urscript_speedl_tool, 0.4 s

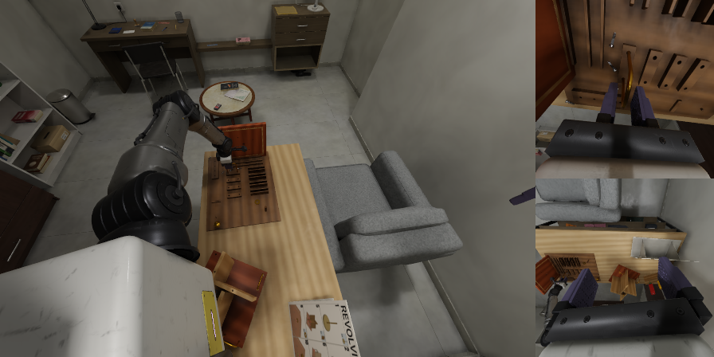R 440 273 87, 0 100 0, 33 0 -95, 94. L -216 830 614, 0 100 0, 14 0 -99, 24. Base. Head 71 58. Camera 933, 0 85 53, 100 0 0

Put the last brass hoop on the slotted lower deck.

speedl(in_tool([0.000, 0.000, 0.000, 0.00, 0.00, 0.00]), a=5) # right
rq_move(0) # right
speedl(in_tool([-0.001, 0.001, 0.002, 0.00, 0.00, 0.00]), a=5) # left
rq_move(255) # left
set_base([0.000, 0.000, 0.000])
set_head([0.00, 0.00])
